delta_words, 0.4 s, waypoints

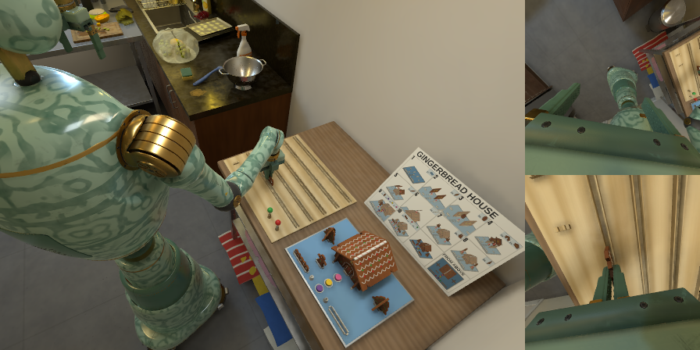R 56 877 720, 0 100 0, 88 0 47, 6. L -533 422 827, 0 100 0, 96 0 -29, 110. Base. Camera 942, 3 77 64, 100 -3 0

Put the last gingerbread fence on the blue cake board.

R right 3 up 26 near 7 tipaway 0 open 1 L right 0 B500500500
